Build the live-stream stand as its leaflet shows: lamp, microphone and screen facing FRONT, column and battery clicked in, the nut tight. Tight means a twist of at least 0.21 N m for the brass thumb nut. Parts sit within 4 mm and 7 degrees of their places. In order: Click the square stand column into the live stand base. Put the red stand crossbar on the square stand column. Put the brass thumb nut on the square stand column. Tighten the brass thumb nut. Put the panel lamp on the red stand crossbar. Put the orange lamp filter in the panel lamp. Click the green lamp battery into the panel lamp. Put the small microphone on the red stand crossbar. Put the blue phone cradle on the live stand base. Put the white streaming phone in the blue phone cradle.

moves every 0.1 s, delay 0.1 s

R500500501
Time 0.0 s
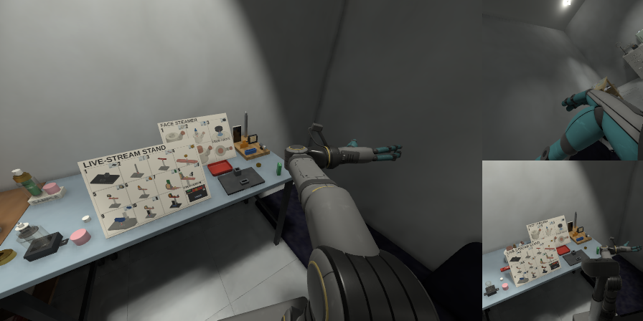C532 R588544348583499555555484418081t513490603i520589604m505590605e527545266 E488533

hold
Ri501500500
Rm501500500
Ri502500500m502500500
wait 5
R501498500
R501494500e500494500
R501488500e500488500
R500480501e500480500
R500474501e500475500
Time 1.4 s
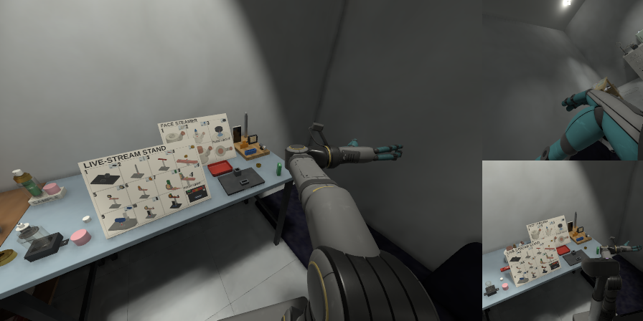C532 R588544348583499555555484418081t513490603i520589604m505590605e527545266 E488533

R500467501e500472500
R500466501e500471500
R500468501e500471500
R500470501e500471500
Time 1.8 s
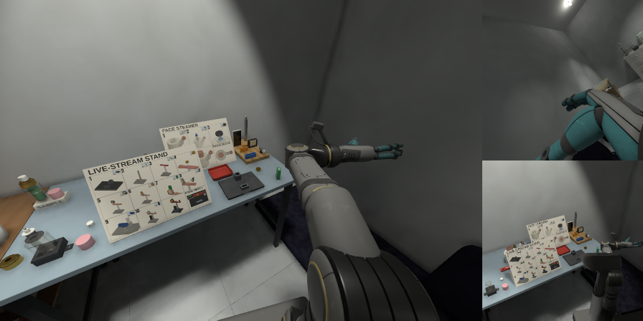C532 R588543348583499555555484418081t513490603i520589604m505590605e527544266 E488533

R500471501e500471500
R501471501e500471500
R501471501e500471500
R501471501e500471500
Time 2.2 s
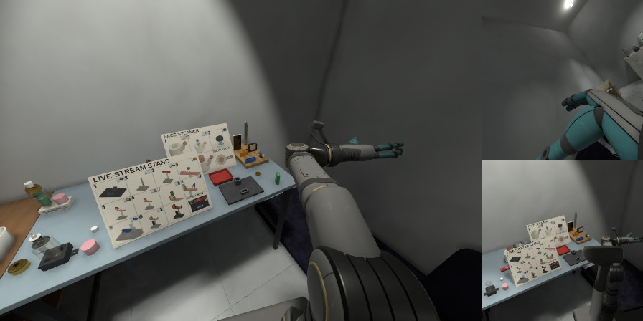C532 R588543348583499555555484418081t513490603i520589604m505590605e527545266 E488533

R500471500e500471500
R500471500e500471500
R500472500e500471500
R500471501e500471500
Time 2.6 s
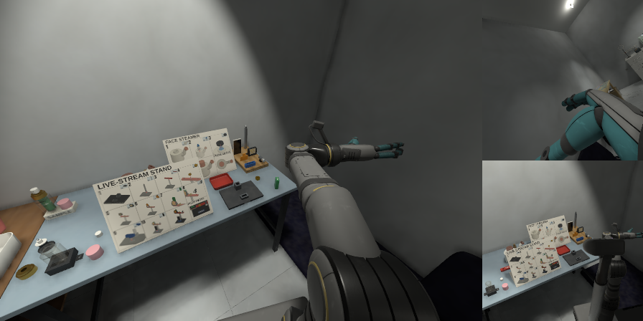C532 R588542348583499555555484418081t513490603i520589604m505590605e527545266 E488533

R500472501e500471500
R500472501e500471500
R501472501e500471500
R501473501e500471500
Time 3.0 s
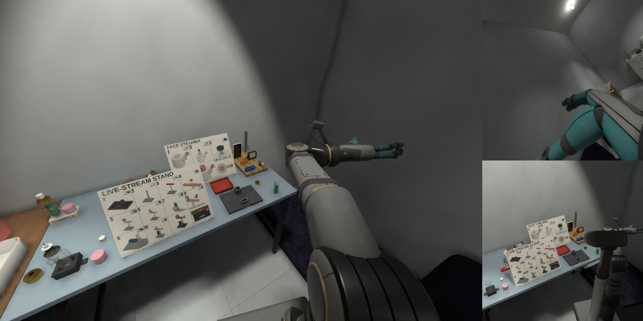C532 R588543348583499555555484418081t513490603i520589604m505590605e527545266 E488533

R501477501e500471501
R500484501e500478500
hold
hold
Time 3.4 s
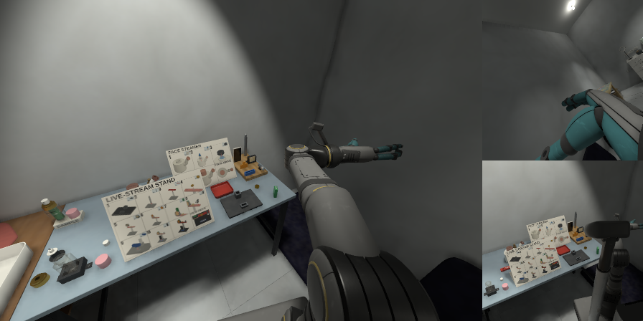C532 R588544348583499555555484418081t513490603i520589604m505590605e527545266 E488533

hold
hold
B501500500
B505498502
B513495505
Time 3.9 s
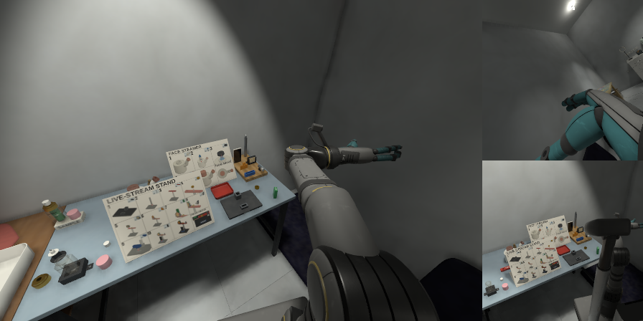C532 R588544348583499555555484418081t513490603i520589604m505590605e527545266 E488533

B522492508
B531490512
B539487515
B546485517
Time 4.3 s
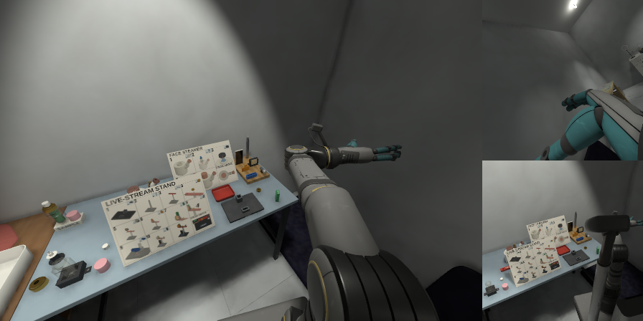C532 R588544348583499556555484418081t513490603i520589604m505590605e527545267 E488533

B552483519
B558481522
B562479524
R501500502 B566478525
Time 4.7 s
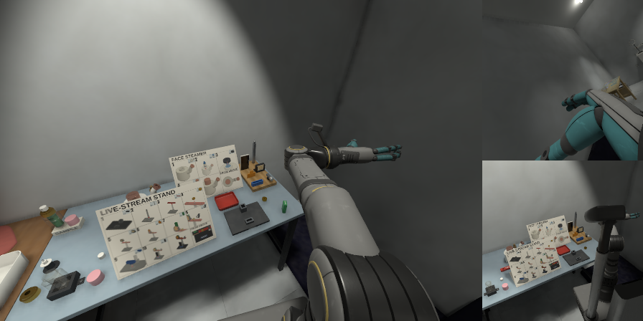C532 R588544348583499556555484418081t513490603i520589604m505590605e527545270 E488533

B569478526
B570477526
B570477526
B570477526
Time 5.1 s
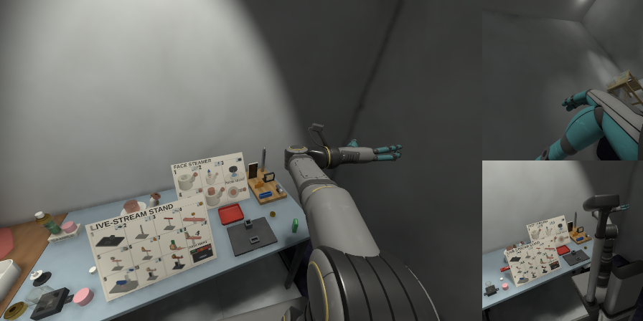C532 R588544348583499555555484418081t513490603i520589604m505590605e527545266 E488533

B568478526
B564479524
B560481522
B555482521
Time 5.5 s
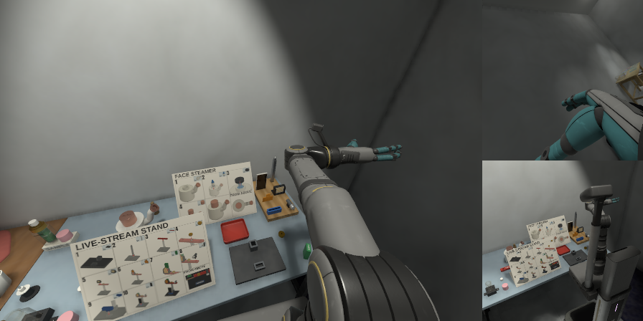C532 R588544348583499555555484418081t513490603i520589604m505590605e527545266 E488533

B549484519
B542486516
B534488513
B526491510
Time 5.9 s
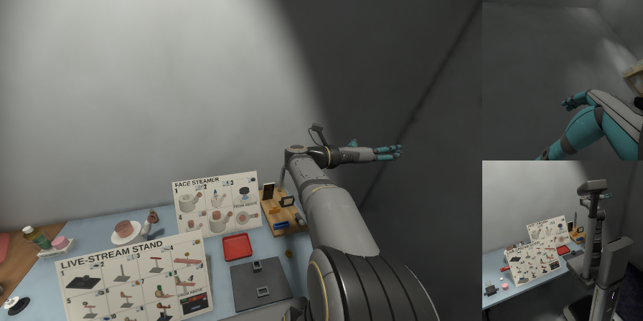C532 R588544348583499555555484418081t513490603i520589604m505590605e527545266 E488533

B517494506
B509497503
hold
hold
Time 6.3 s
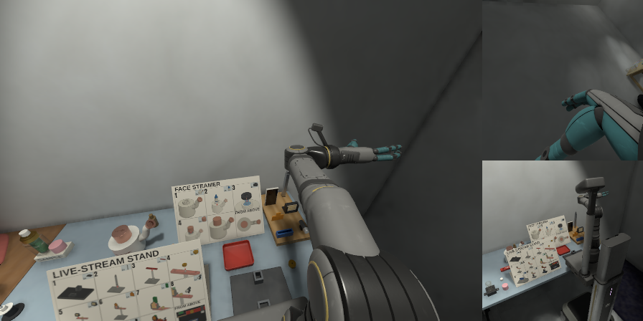C532 R588544348583499555555484418081t513490603i520589604m505590605e527545265 E488533

hold
hold
hold
E509512
E527535
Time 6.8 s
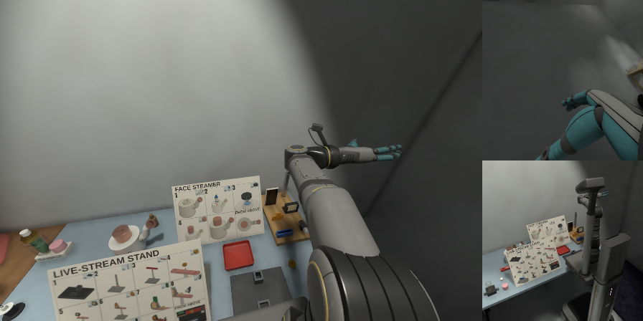C532 R588544348583499555555484418081t513490603i520589604m505590605e527545266 E488533

E546561
E555573
E547562
hold
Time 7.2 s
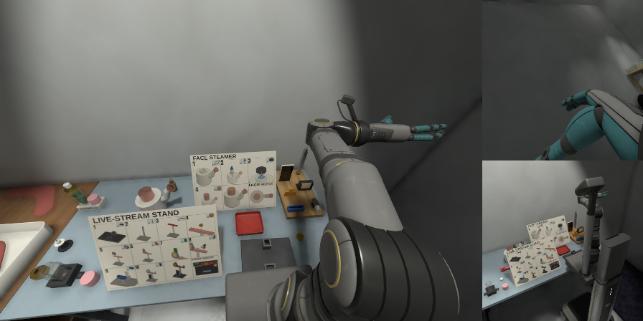C543 R604540337590499543542484411081t513490603i520589604m505590605e532541264 E496544

hold
hold
hold
hold
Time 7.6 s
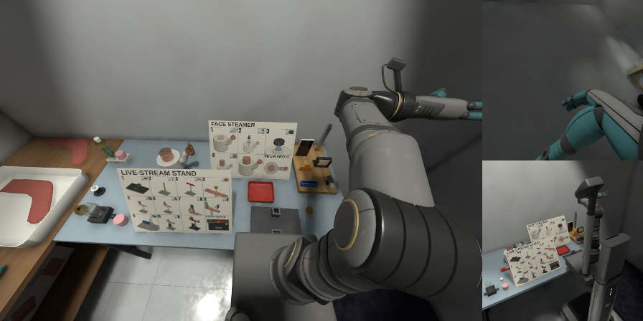C551 R614538328594499534533484407081t513490603i520589604m505590605e535539263 E502551

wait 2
R501505507499498502500t500505501i500492501m500494500
R501512516497495503500t500511501i500486501m500489500
R502522529494490506500t500511501i500487501m500488500
R503530539492487509500t500512500i500489500m500488500
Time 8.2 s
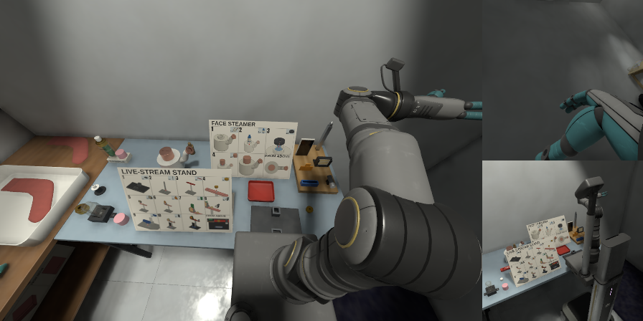C551 R614540330593502536536483408071t513497605i520578606m505582605e535539264 E502552

R503537548490483511500t500511500i500490500m500488500
R504542552489482512500t500510500i500497500m500490500
R504545554488481512500t500505500i500496500m500495500
R504546554488480513500t500504500m500497500
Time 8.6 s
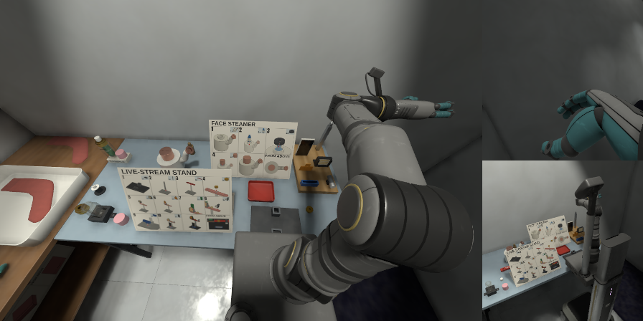C551 R615552345585516551553479418047t513509605i520569606m505568605e538539268 E502552

R504547553488480513500t500508499i500494499m500496499
R504549552488480513500t500501500i500499500m500499500
R504551551488480513500
R503552550488480513500
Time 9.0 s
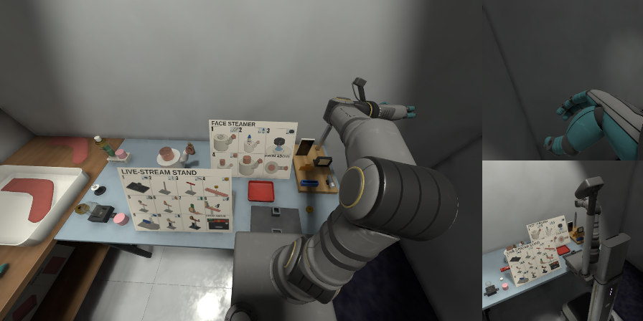C551 R616568362569535564572478434039t513514604i520565605m505566605e542540275 E502552

R502552549489480513500t500499500
R501553548489480513500
R500553548489480513500
R499554547488480513500
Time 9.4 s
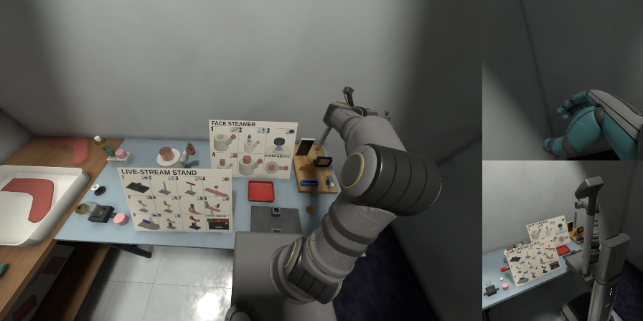C551 R616585378549551571587482453042t513512604i520566606m505566605e548543284 E502552

R498554547488480513500
R498554546488480513500
R499552544489480512500
R500549541490482511500
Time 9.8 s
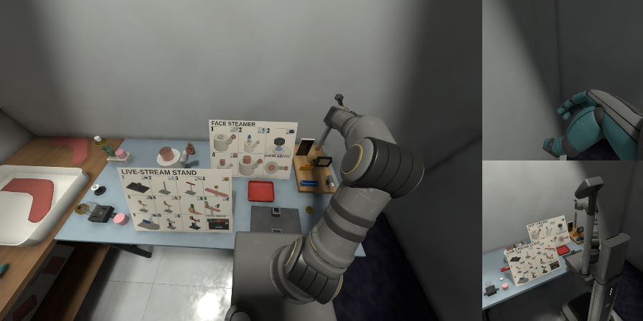C551 R615603393525566571596491475042t513512604i520566606m505567605e554549293 E502552

R501541533492485509500
R502531524495489507500
R502518514497493504500
R501508507
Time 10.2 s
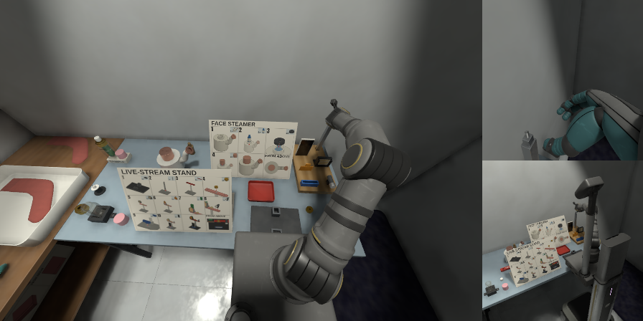C551 R614616403507574567600499491042t513512604i520566606m505567605e562557301 E502552

hold
hold
hold
R498506504500499501500t500502500i500498500m500498500
R495513507t500504500
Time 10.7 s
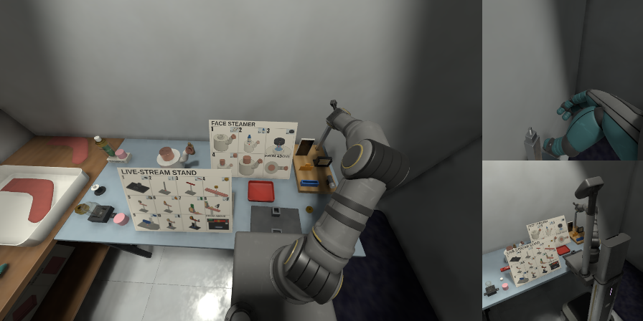C551 R614617404505574567600500493042t513512604i520566606m505567605e563559302 E502552

R493521513t500502500i500498500m500498500
R493525516500499500500t500503500i500498500m500498500
R495526518t500508499i500495499m500495499
R498524519t500504500i500495500m500495500
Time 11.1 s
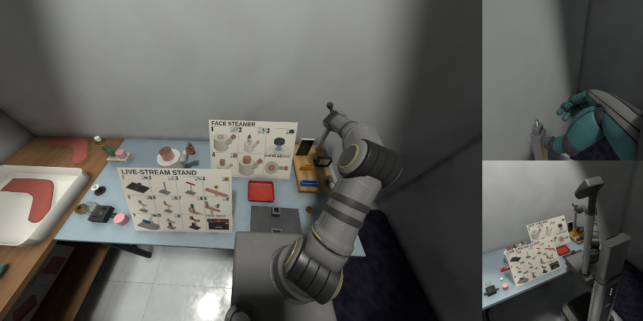C551 R612622407504575567600501494037t513515604i520564606m505564605e564562305 E502552

R500519516t500503500i500497500m500498500
R500515513m500499500
R500511510t500503500i500494500m500495500
R500509508t500504500
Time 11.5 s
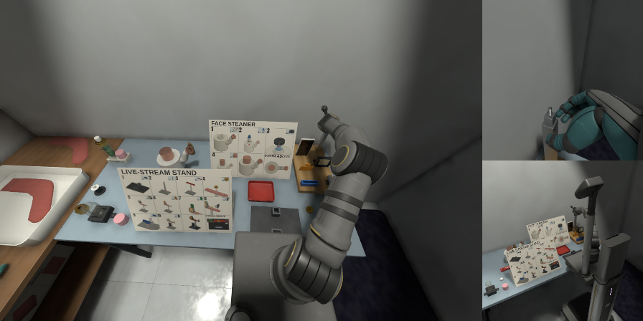C551 R612629413504575566600500494028t513519604i520560605m505560605e564569310 E502552

R501506506t500504500i500494500
Rt500504500i500494500m500495500
Rt500504500i500494500m500495500
Rt500499500i500499500m500495500
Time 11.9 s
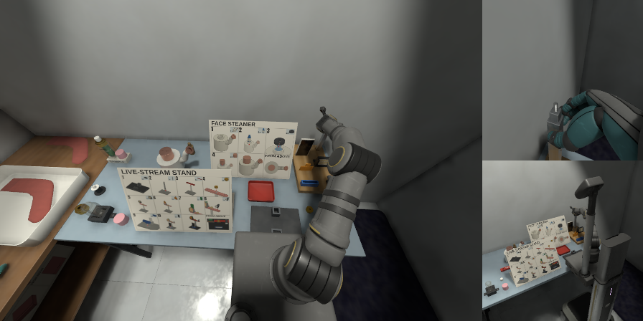C551 R612631415504575567600500494019t513523604i520554606m505555605e564572312 E502552

Rt500503499i500497499m500499499
Rt500510497i499495498m500498498
Rt501517495i499492497m500496497
Rt501517495i498491497m500494497
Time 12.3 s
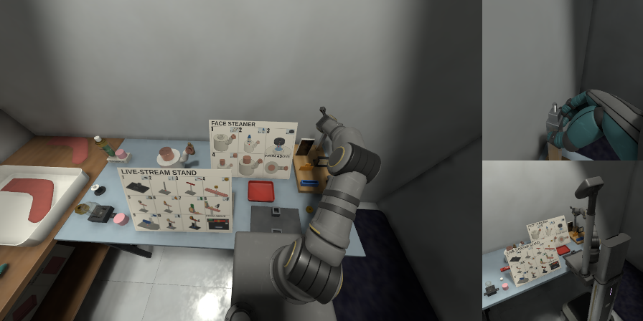C551 R612631415504574567600500494017t513523604i520552606m505553605e564572312 E502552

R500498500
R500496500
R500492500
R500487500
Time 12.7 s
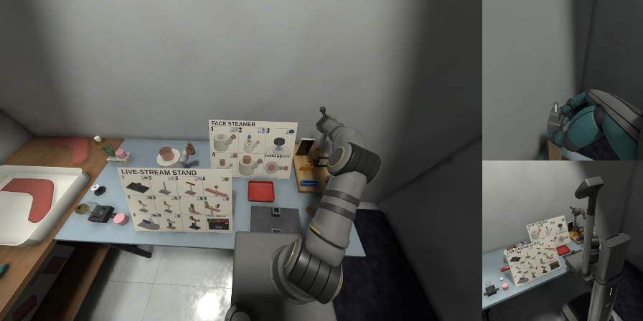C551 R612631415504575567600500494015t512524604i520552606m506553604e564572312 E502552

R500483500
R500481500
R501480499
R501480499
